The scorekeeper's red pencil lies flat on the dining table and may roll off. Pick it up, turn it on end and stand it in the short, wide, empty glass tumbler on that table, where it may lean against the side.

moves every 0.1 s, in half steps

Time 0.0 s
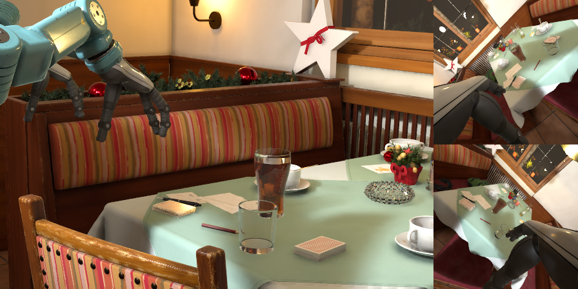C511 R467559562500600500579500561096t515488623i521606624m504606625e429521476 L418562626500600500421500439096t515512623i521394624m504394625e349559639

hold
Rm500498500
Ri498500500m500481499
Ri496500500m500456485
Ri495500500m501445462
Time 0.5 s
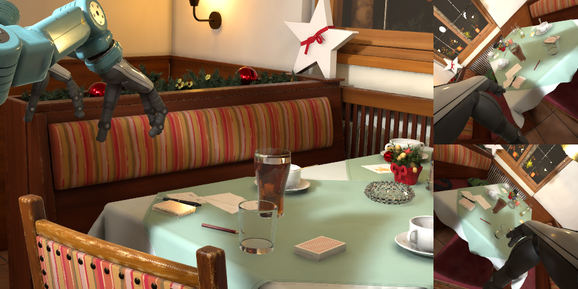C511 R467559562500600500579500561086t515488623i518605624m504573618e429521476 L418562626500600500421500439096t515512623i521394624m504394625e348559639

Rm502458456
Ri498500500m502481468
Rm501495486
Rm501499493
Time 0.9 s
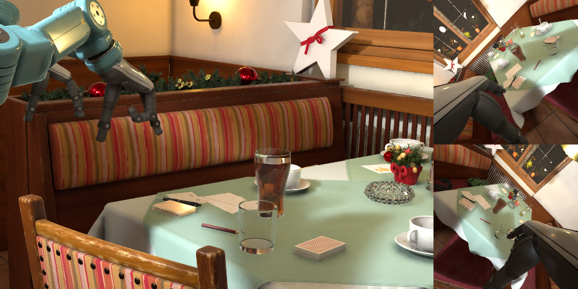C511 R467559562500600500579500561071t515488623i516605624m506544578e429521476 L418562626500600500421500439096t515512623i521394624m504394625e349559639

Ri499499500m500500495
R512504514500498500500t500506501i499494501m500500497
R530510536498494499500t500511501i500489501
R547516554498492496500t500512501i500486498e559506546
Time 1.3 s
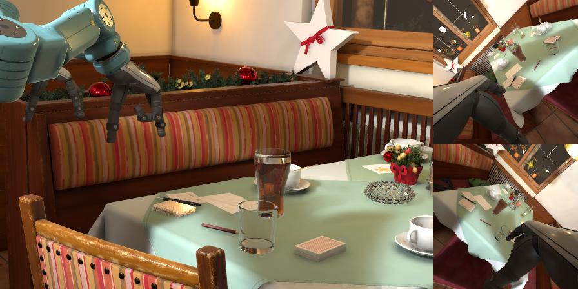C511 R471560566501600499577500563059t515496624i515596625m506544575e433519479 L418562626500600500421500439096t515512623i521394624m504394625e349559639

R557518561498492496500t500511499i500487493e548536564
R559518570498492496500t500511493i500487485
R564518577498490496500t500513486i501488485
R568520585497488494500t500511484i501490490
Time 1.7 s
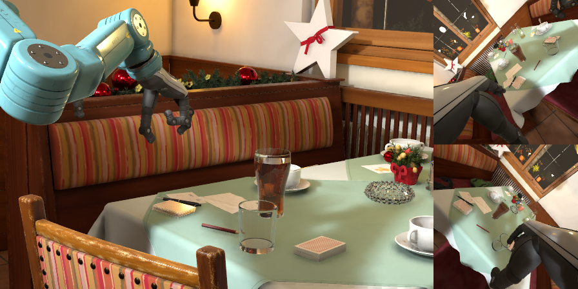C511 R484564581503600496573501568034t516512615i516578610m506544575e443529495 L418562626500600500421500439096t515512623i521394624m504394625e348558639

R572522587497486494500t501509488i502490496
R570524586497486494500t501511494i501490499
R571526584499488495500t501510498i501495500
R572530582497488493500t501511499i500495500
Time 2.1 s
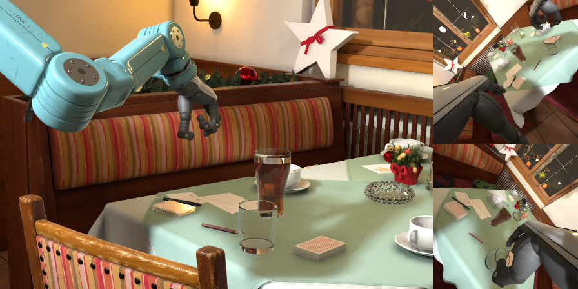C511 R499570598507600494566500575017t517524607i517568608m506544575e449535516 L418562626500600500421500439096t515512623i521394624m504394625e348559639

R569538580497486493500t500501500i500499500
R565546575497484493500t499497500i500497499m500500498
R558556567497484493500t500497500i500497500m500500499
R546562555497486493500t500503500m500500501
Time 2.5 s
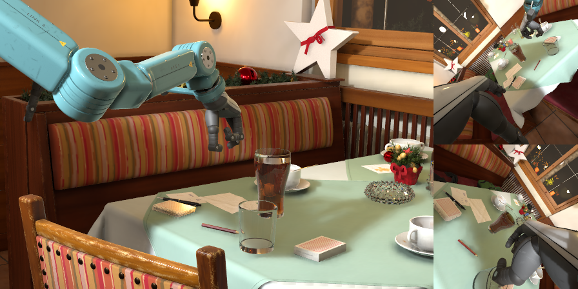C511 R512580613511599491558501582015t517524606i517565608m506543573e453535535 L418562626500600500421500439096t515512623i521394624m504394625e348559639

R531560537497488493500t501504500m500500501
R518548520499492495500t501505500
R508526507500496496500t500500499i500499500
Rt500502499i500497499m500500498
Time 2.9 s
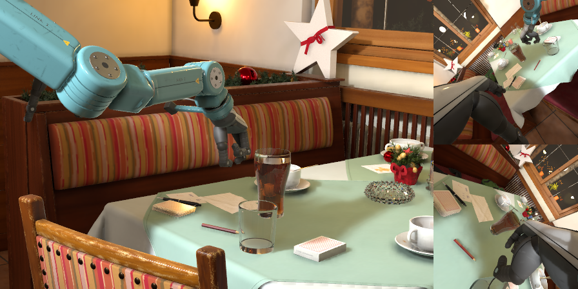C511 R515588617515598490553500585011t517528606i518564608m506543574e452535544 L418562626500600500421500439096t515512623i521394624m504394625e348559639

R500502500t500502500i500500499m500501500
Rt500501500i500499499m500501500
Rt501501500i500501500m500500501
R500506500i500501501e500508500 L500506500e502506501
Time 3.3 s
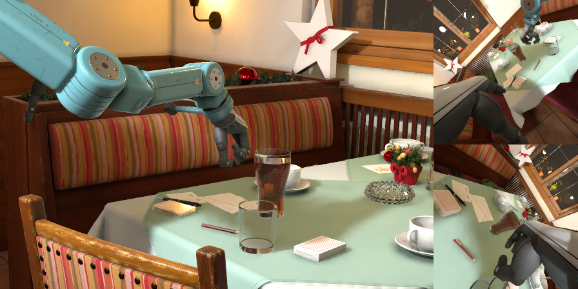C511 R515588617515598491553500585009t518530606i518563607m506544574e452535544 L418562626500600500421500439096t515512623i521394624m504394625e348559639

R500520500e499524502 L500518500e502520501
R500538500e498544503 L500534500e501536498
R500550500499500502500e498554503 L502548501e497548493
R500558500e498558503 L502556501e493552489
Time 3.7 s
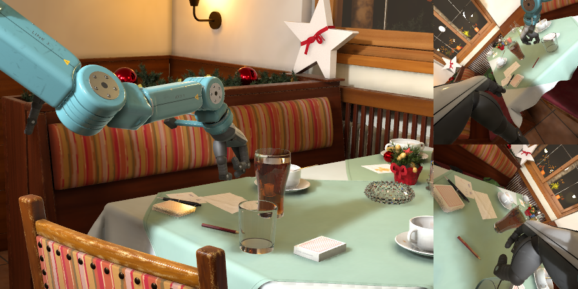C511 R515596617514598490553501585009t518530606i518564608m506544574e452542545 L418571626500600500421500439096t515512623i521394624m504394625e348565639

R500552500e499556502 L500552500e495550488
R500546500e498554499 L498546499499500502500e498548492
R500540500e501552498 L500544500e501546494
R500542500e501552498 L502550501499500502500e501546498
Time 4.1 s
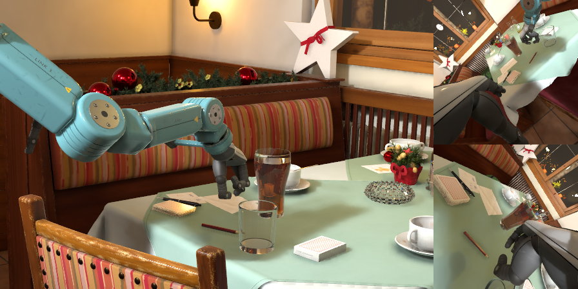C511 R515606617514599490553501585009t518530606i518564608m506544574e452554545 L418581626499600499421499439096t515512623i521394624m504394625e347575637

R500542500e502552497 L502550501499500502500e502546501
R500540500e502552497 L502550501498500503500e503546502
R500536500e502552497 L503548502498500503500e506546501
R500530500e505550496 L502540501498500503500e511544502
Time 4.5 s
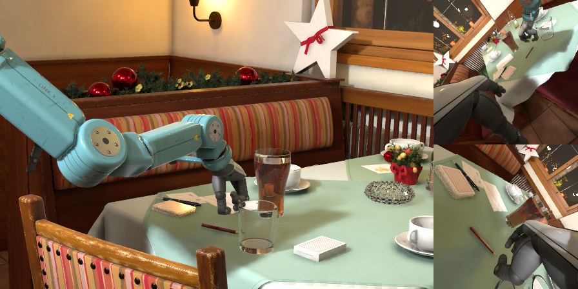C511 R515614617514599490553501585009t518530606i518564608m506544574e452565544 L419591626497600498421496439096t515512623i521394624m504394625e348585637

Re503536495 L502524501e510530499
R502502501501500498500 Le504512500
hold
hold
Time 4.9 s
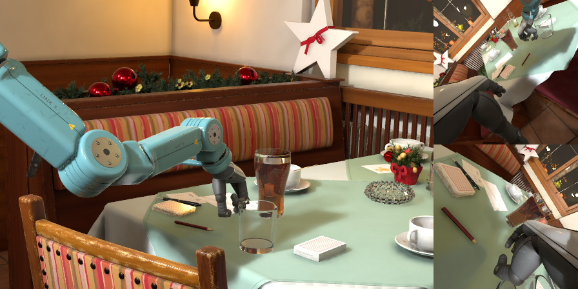C511 R515615617515598491553500585009t518530606i518564608m506544574e453569544 L419593626497600498421496439096t515512623i521394624m504394625e350589637

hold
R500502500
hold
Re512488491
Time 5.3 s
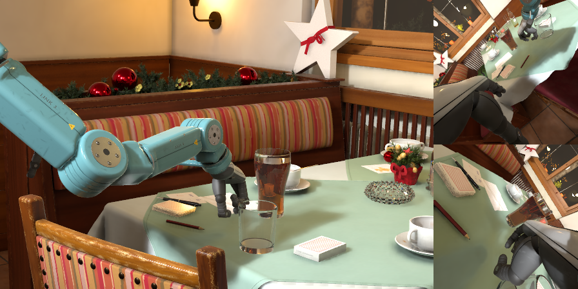C511 R515615617515598491553500585009t518530606i518564608m506544574e453569544 L419593626496600498421496439096t515512623i521394624m504394625e349589637

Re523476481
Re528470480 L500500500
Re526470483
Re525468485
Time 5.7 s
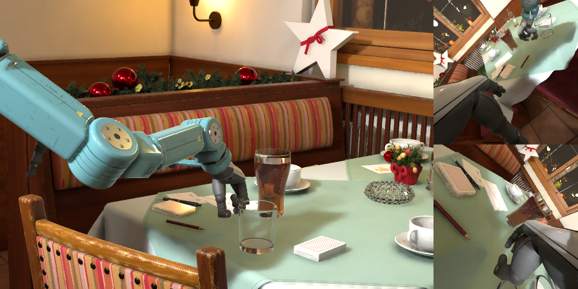C511 R515615617515598490553500585009t518530606i518564608m506544574e458564540 L419593626496600498421496439096t515512623i521394624m504394625e349589637

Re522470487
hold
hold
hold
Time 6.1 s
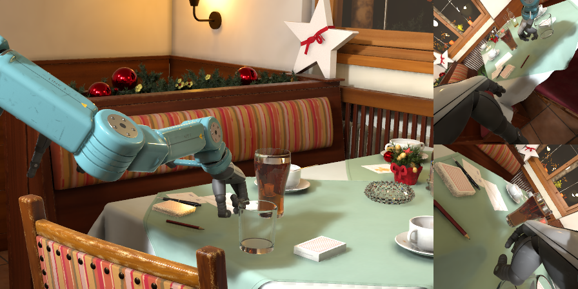C511 R515615617515598491553500585009t518530606i518564608m506544574e460560539 L419593626496600498421496439096t515512623i521394624m504394625e349589637

R480504509
R458510519
R441516528
R435522531
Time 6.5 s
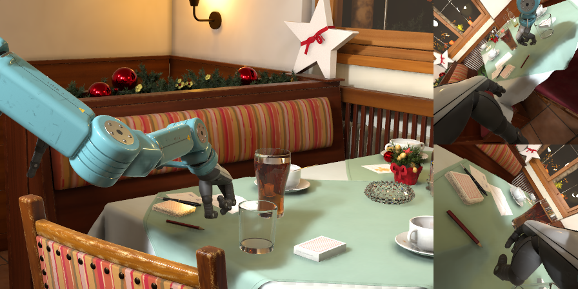C511 R506618621515598491553500585009t518530606i518564608m506544574e458563539 L419593626496600498421496439096t515512623i521394624m504394625e349589637

R440530530
R454536522
R474536512
R491530504
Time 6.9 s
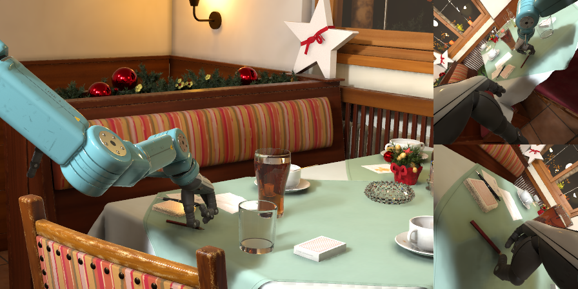C511 R498624625515598490553500585009t518530606i518564608m506544574e455567541 L419593626496600498421496439096t515512623i521394624m504394625e349589637

R497520501
R500510500
hold
R501502498
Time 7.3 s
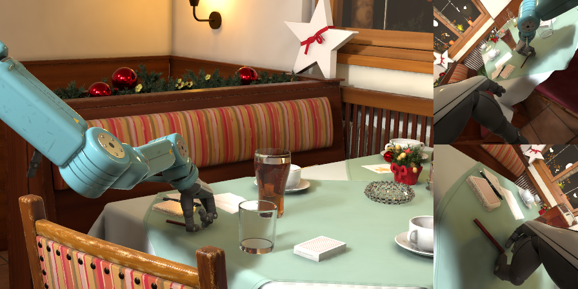C511 R498626625515598491553500585009t518530606i518564608m506544574e454568542 L419593626496600498421496439096t515512623i521394624m504394625e349589637

hold
hold
R502506501
R503508502
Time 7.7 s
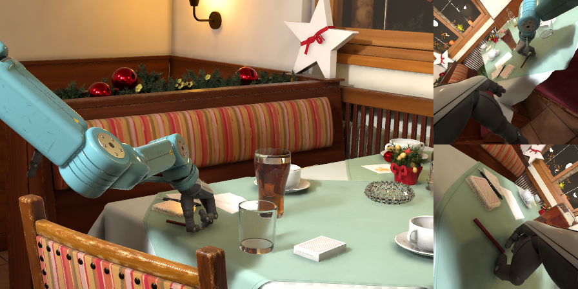C511 R498627625515598491553500585008t518530606i518563607m506544574e454568542 L419593626496600498421496439096t515512623i521394624m504394625e349589637

R502508504
R502510504i499501501
Ri499502502
R500510500499500502500t500500501i499503502
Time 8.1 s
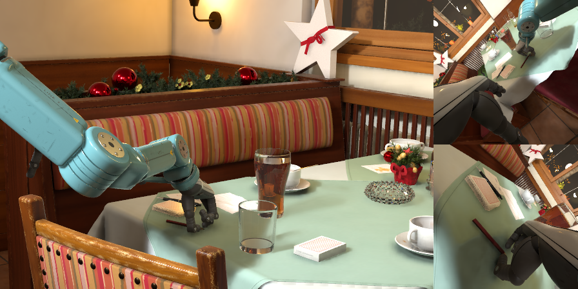C511 R499627626515598491553500585007t518530606i518562606m506543574e454568543 L419593626496600498421496439096t515512623i521394624m504394625e349589637

R500510500t499500501
Ri498504503
Rt499499501
R500508500t500504501i500497502
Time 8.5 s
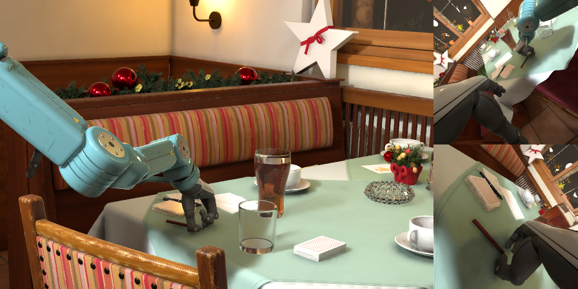C511 R499627626515599491553500585007t517530606i518562607m506543574e454568543 L419593626496600498421496439096t515512623i521394624m504394625e349589637

R500506500
R500504500t500504500i500496501
Rt500503500i500496501
R499502497i500496501
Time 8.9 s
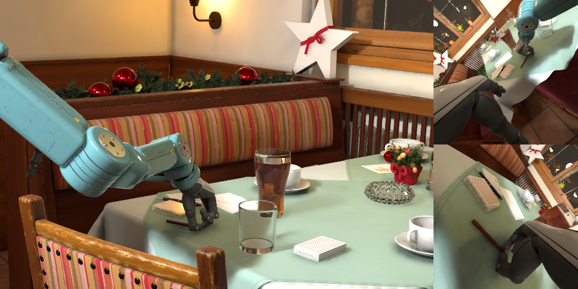C511 R499626626515599491553500585001t518535607i518558608m506543574e454568543 L419593626496600498421496439096t515512623i521394624m504394625e349589637

R499496497t500502500i500495500
R498488499t500502500i501495500 L500500500
R500480500t500503500i501495500
R500474500t500503500
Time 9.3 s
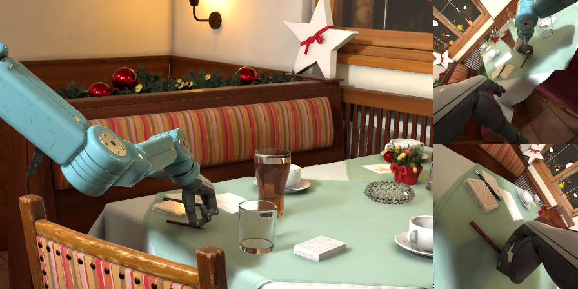C511 R499623626514599491553500585000t518538607i519552608m506543574e454568542 L419593626496600498421496439096t515512623i521394624m504394625e349589637

R500472500t500503500
R500470500t500504500e513486494
R499468502t500505499
R500476500t500502498i500497498
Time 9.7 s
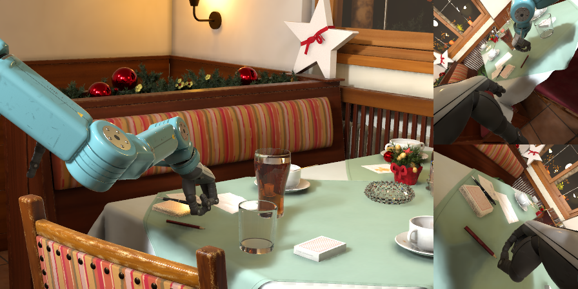C511 R499617626515598491553500585000t517541607i519552609m506543574e457565541 L419593626496600498421496439096t515512623i521394624m504394625e349589637

R500490500m500500497
hold
Rt501502499m500500497
Rm500500497
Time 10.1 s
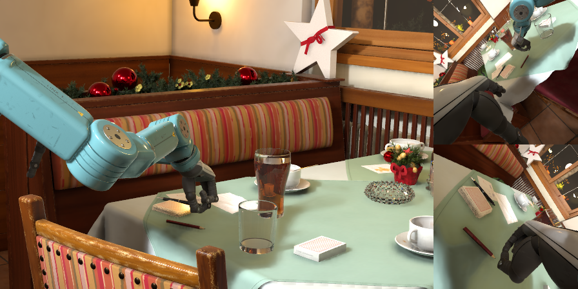C511 R499617626514599491553500585000t517540606i519551608m506544571e457565541 L419593626496600498421496439096t515512623i521394624m504394625e350589637

hold
R497506501500498500500t500499500i500502500m500500499
R496512502500496500500t500494501i499508500m500500502
R495520501500496500500t500491501i499512500
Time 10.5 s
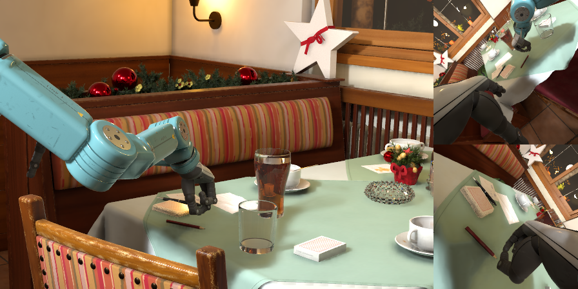C511 R498618626515599491552500585000t518537607i519556608m507544570e457565541 L419593626496600498421496439096t515512623i521394624m504394625e350589637

R496524502500496500500t500491501i499511500m500500502
R497528501500496500500m500500502
R497528501t500498499m500500503
R497526501500498500500
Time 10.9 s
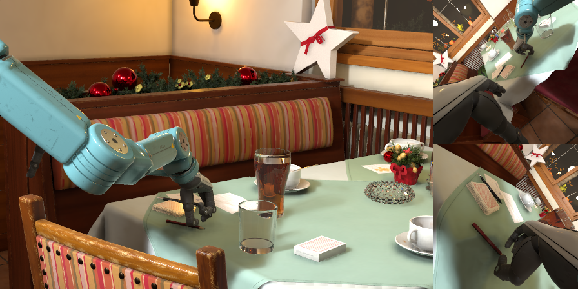C511 R497624626515599491550500587009t517530607i518564608m507543573e455567542 L419593626496600498421496439096t515512623i521394624m504394625e349589637

R499520502
R500516500
R500510500
hold
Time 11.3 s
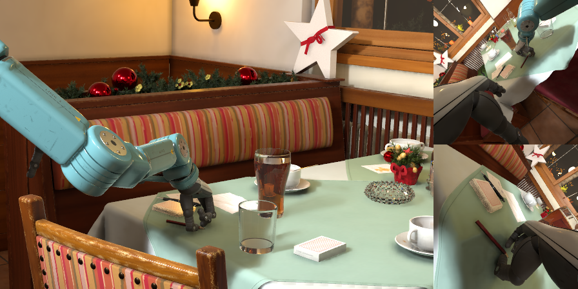C511 R497626627515599491550500587009t517530606i518564607m507544574e455568542 L419593626496600498421496439096t515512623i521394624m504394625e349589637

hold
Rt500505500i500496500
hold
Ri500496500
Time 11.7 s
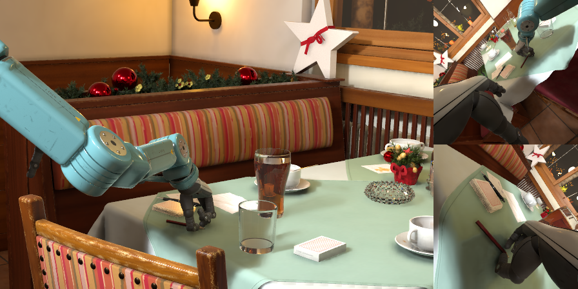C511 R497626627515599491550500587003t518534606i518561607m507544574e454568542 L419593626496600498421496439096t515512623i521394624m504394625e349589637

Ri500496500
Ri500496501
Rt500501500i500496501
Rt500502500i500496500
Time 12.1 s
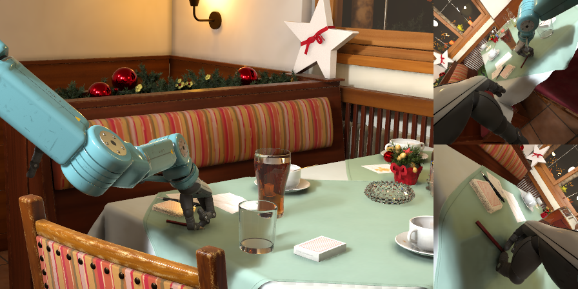C511 R497626627515599491550500587000t517536606i518557608m507544574e454568542 L419593626496600498421496439096t515512623i521394624m504394625e349589637

Rt500503500i501495500
Rt500503500i501495500
Rt500500501i500498500
Rt500500499i500499499
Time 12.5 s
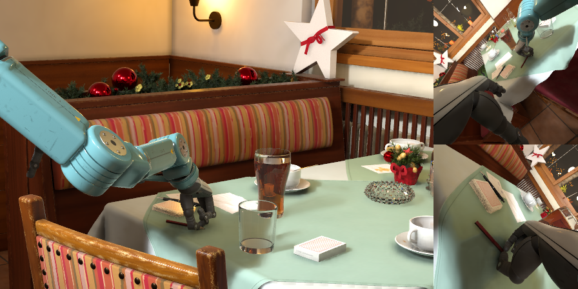C511 R497626627515599491550500587000t517536607i519554608m507544574e455568542 L419593626496600498421496439096t515512623i521394624m504394625e349589637

Rt500502498i500498498m500500497
R501500498
R501494498t501504498i501496499m500500497
R500486500m500500497
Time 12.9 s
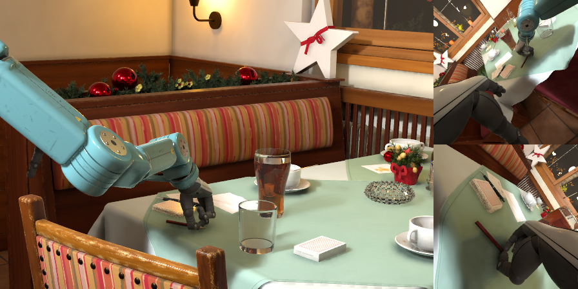C511 R497626626515599491550500587000t518537606i519554608m507544571e455567542 L419593626496600498421496439096t515512623i521394624m504394625e349589637

R499478502t501503499i501497499m500500497
R500474500t500502499i500498499m500500497
R500470500
R500468500
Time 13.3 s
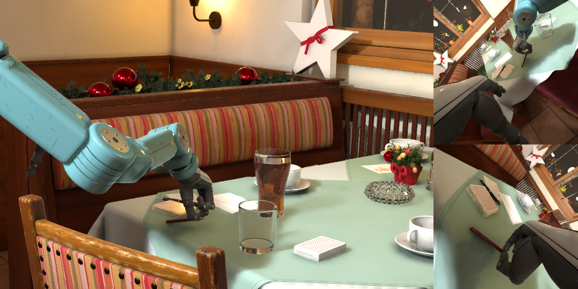C511 R497620626515599491550500587000t518537606i519554608m507544568e456566541 L419593626496600498421496439096t515512623i521394624m504394625e350589637

R500468500
R502476501
hold
R500498500
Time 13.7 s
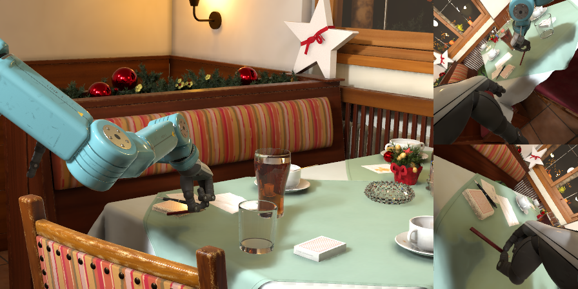C511 R497616627515599491550500587000t518537606i519554608m507544568e457565541 L419593626496600498421496439096t515512623i521394624m504394625e349589637

hold
hold
R506474494494500490500
R512444488488500481500
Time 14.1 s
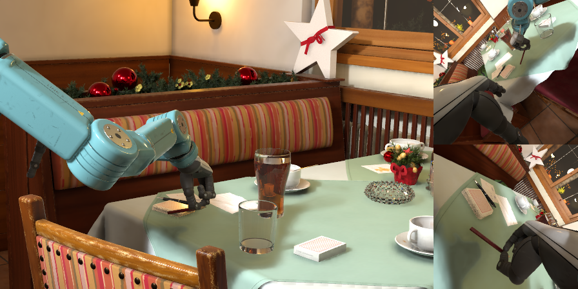C511 R498613626519597489550500587000t518537606i519554608m507544568e457564540 L419593626496600498421496439096t515512623i521394624m504394625e349589637

R518422481482500471500
R524418475479502469500
R533418468478502466500
R535422465478502466500e523464493
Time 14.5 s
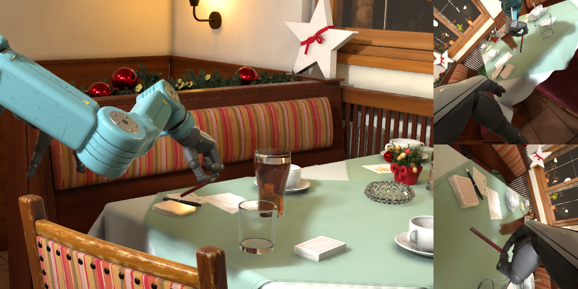C511 R505595619540588475551501586000t518537606i519554608m507544568e461559539 L419593626496600498421496439096t515512623i521394624m504394625e349589637

R540430461476502465500
R543438458476500465500
R545448455478500466500
R546456453478500466500
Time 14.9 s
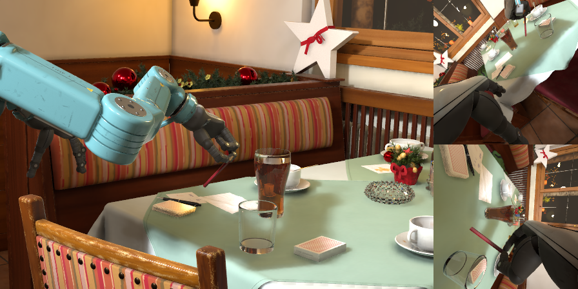C511 R514582610560571462551502586000t518537606i519554608m507544568e465553536 L419593626496600498421496439096t515512623i521394624m504394625e349589637

R550468451478502466500
R553476450478502466500
R550486451477502468500
R546496453479500469500
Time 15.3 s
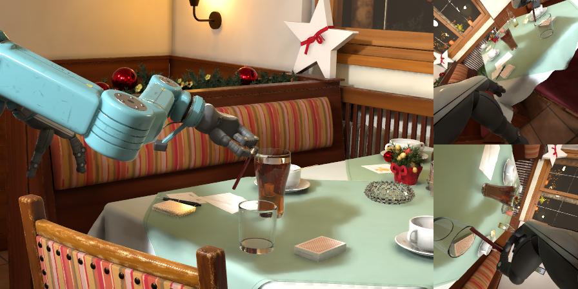C511 R525577599574548452553504585000t518537606i519554608m507544568e466550531 L419593626496600498421496439096t515512623i521394624m504394625e349589637

R540504461483500474500
R531508472488500481500
R517506482493500489500
hold
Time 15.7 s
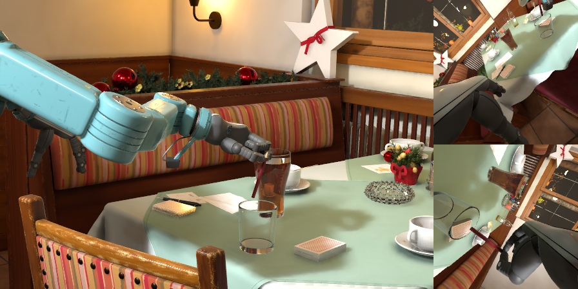C511 R531577594579534449553504585000t518537606i519554608m507544568e465551528 L419593626496600498421496439096t515512623i521394624m504394625e349589637

hold
hold
R499522502e499502506
R501544503e495512509
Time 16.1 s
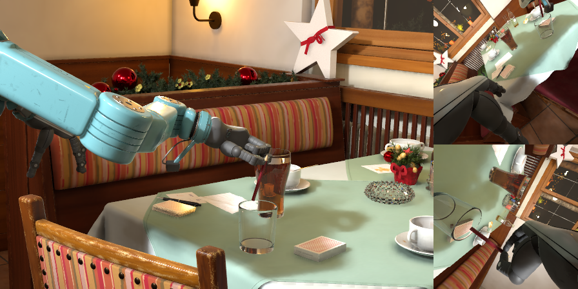C511 R531580594579534449553504585000t518537606i519554608m507544568e465551528 L419593626496600498421496439096t515512623i521394624m504394625e349589637

R501562503499500497500e491522511
R499568502
R499566502
R500558500
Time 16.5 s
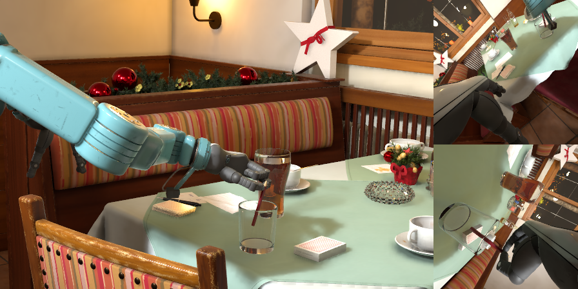C511 R531594594579533449553503585000t518537606i519554608m507544568e463556531 L419593626496600498421496439096t515512623i521394624m504394625e350589637

R498546499
R500532500
R500522500
R500516500
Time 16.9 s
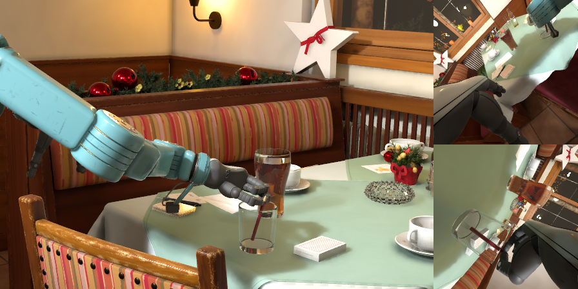C511 R531600594579533449553503585000t518537606i519554608m507544568e461559532 L419593626496600498421496439096t515512623i521394624m504394625e350589637

R500508500
hold
hold
Rt500501500
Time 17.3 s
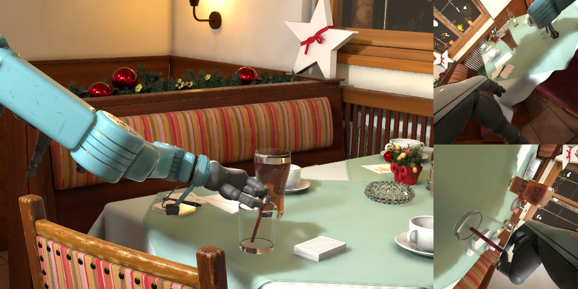C511 R531601594579533449553503585000t518537606i519554608m507544568e461559533 L419593626496600498421496439096t515512623i521394624m504394625e350589637

Ri500499500
Rt500499500i500501500
Rt500498500i500502500
Rt500497500i500503500
